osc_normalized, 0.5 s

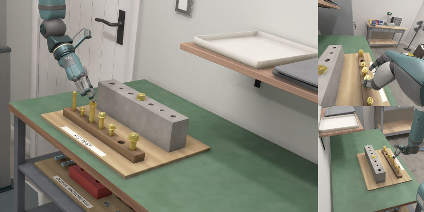R 632 35 126, 33 44 -83, 81 -59 0, 21, tips 15 22 124, 15 72 125, 7 44 74. Base. Camera 1711 -802 657, -64 67 -37, 69 72 11

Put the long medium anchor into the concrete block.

[0.008, -0.004, -0.068, 0.000, 0.000, 0.000, 0.71, 0.000, 0.032, -0.001, 0.001, -0.029, 0.000, 0.000, 0.000, 0.000, 0.000, 0.000, 0.000]
